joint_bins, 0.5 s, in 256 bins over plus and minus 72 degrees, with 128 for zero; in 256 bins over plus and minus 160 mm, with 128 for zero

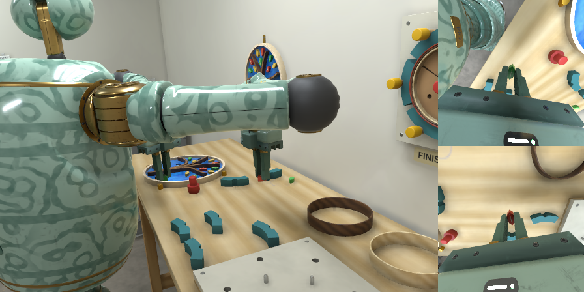R joints 99 66 -93 122 -124 108 39, 404 -292 112, -1 0 -100, -29 -96 1, 15. L joints 101 2 -95 118 122 -101 53, 279 -48 108, 0 0 -100, 100 -7 0, 15. Torso joints 327. Base. Camera -279 -763 416, 72 64 -26, 65 -76 -8

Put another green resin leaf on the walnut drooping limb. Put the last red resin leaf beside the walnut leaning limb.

128 83 127 100 131 125 106 0 128 128 128 128 128 128 128 0 129 128 128 128
